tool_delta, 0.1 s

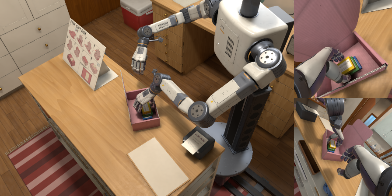R -107 1116 1146, -7 97 -25, -25 -26 -93, 34, tips 15 23 124, 21 71 125, 4 72 125, -12 71 122, -27 74 109. L -100 1204 952, 0 100 0, 98 0 20, 63, tips 15 -7 124, 21 -86 126, 4 -86 125, -12 -86 122, -28 -88 109. Base. Camera 2092, -6 77 64, 100 7 0

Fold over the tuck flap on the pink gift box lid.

R500500500500500500499i500500500m500500500r500500500l500500500 L499500468500500500501t500501500i500500500m500499500r500500500l500500499 B500500500
